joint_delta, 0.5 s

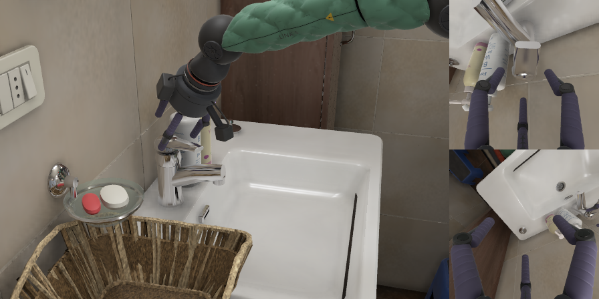R joints -11 31 5 60 -20 89 12, 607 -179 357, 0 0 -100, 0 100 0, 102. L joints -6 56 4 54 -6 36 4, 821 64 160, 50 -29 -82, 8 95 -29, 76. Torso joints 245. Camera 466 953 574, 24 -87 -43, -96 -27 -1

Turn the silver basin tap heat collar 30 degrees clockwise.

R500501500499500500500500 L500356525628498491502500
